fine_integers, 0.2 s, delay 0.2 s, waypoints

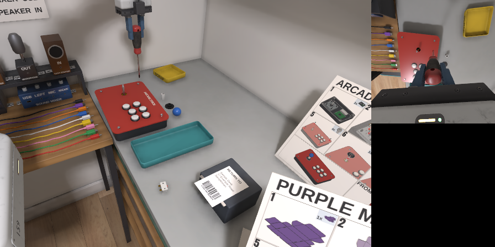R 576 462 267, 0 0 -100, 98 19 0, 31. Base. Camera 316 -346 554, 40 66 -63, 88 -48 6
57576,46210,26735,-19930,-24253,-64,3099,0,0,0

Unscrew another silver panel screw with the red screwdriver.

57516,49435,26735,-27254,-15598,-127,2160,25,1,0
